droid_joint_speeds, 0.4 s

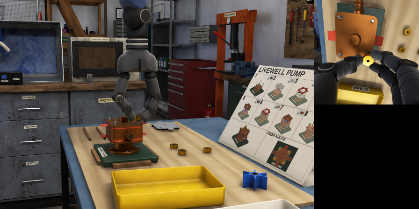R joints 129 17 -126 127 -51 16 -160, 580 -22 142, 1 0 -100, 99 -12 1, 13, tips 0 -19 176, 15 17 177, -15 17 178. Torso joints 656. Base. Camera 152 -927 331, 47 87 -16, 88 -47 1

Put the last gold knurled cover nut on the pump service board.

[0.05, 0.02, 0.03, 0.00, -0.01, 0.06, -0.17, 1.00, 0.000, 0.000, 0.000, 0.000, 0.000, 0.000, 0.000, 0.000, 0.000, -0.001, 0.000, 0.000, 0.000]
